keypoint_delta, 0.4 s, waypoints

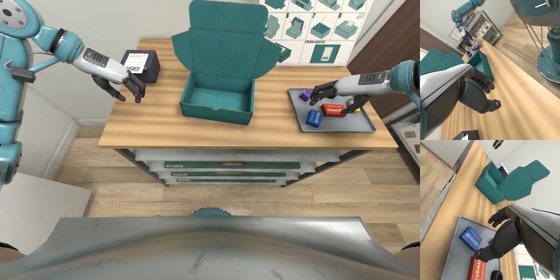R 364 350 304, 9 98 19, -89 -1 46, 73, tips 15 3 124, 21 91 126, 4 91 125. L -232 319 308, 0 100 8, -100 0 1, 29, tips 15 -25 125, 21 -69 125, 4 -69 125. Base. Head 0 62. Camera 433, 0 88 47, 100 0 0

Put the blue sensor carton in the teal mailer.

R500514501494499503508500497t500507500i500495500m500494500 L500501501504501500496500500t501500500i500500500m500500501
